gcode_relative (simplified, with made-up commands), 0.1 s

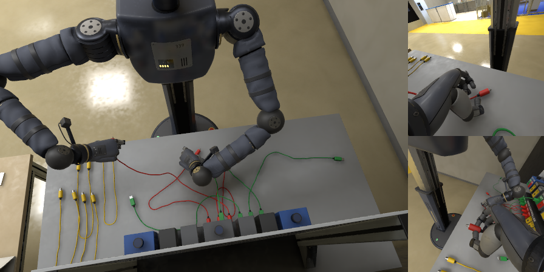R 302 -261 217, -42 0 -91, 0 100 0, 3, tips 17 34 106, 18 58 109, 6 45 62, -10 42 56, -22 42 51. L 322 39 32, -30 30 -90, 70 71 0, 12, tips 18 -28 107, 18 -67 108, 6 -43 74, -10 -40 66, -21 -39 60. Base. Camera 709 10 1108, -40 7 -91, 15 99 1

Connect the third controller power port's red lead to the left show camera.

T1 G91 G1 X0.0 Y0.0 Z0.0 A0.0 B0.0 C0.0 S0.0
T2 G91 G1 X-3.5 Y1.2 Z-2.6 A0.1 B0.1 C0.2 S12.5
